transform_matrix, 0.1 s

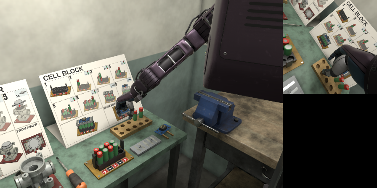R 439 -286 915, 0 1 -100, 100 -4 0, 20, tips 13 16 105, 13 62 106, 5 36 62, -8 34 55, -18 33 49. Camera 79 393 1415, 35 -81 -47, -92 -40 2
matrix: 0.043 0.999 0.000 0.439 0.999 -0.043 0.005 -0.286 0.005 0.000 -1.000 0.915; gripper: 0.020; thumb: 0.013 0.016 0.105; index: 0.013 0.062 0.106; middle: 0.005 0.036 0.062; ring: -0.008 0.034 0.055; little: -0.018 0.033 0.049

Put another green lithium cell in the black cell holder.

matrix: 0.207 0.978 -0.002 0.443 0.978 -0.207 -0.004 -0.340 -0.004 -0.001 -1.000 0.915; thumb: 0.013 0.017 0.105
